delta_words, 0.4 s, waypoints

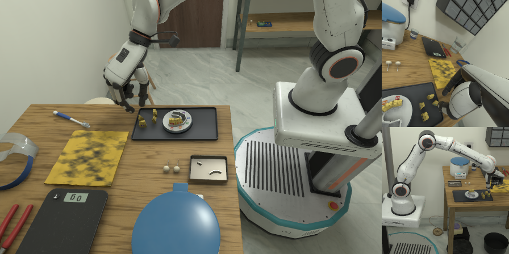R -205 447 492, -1 100 -3, -74 -2 -67, 7, tips 21 46 176, 22 87 178, 9 62 105, -14 57 94, -30 56 85. Base. Camera 528, -4 76 65, 100 5 0

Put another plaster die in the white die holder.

R down 49 away 1 tipnear 2 tipleft 4 open 1t499500500i499500500m500500500r500500500l500500500 B500500500
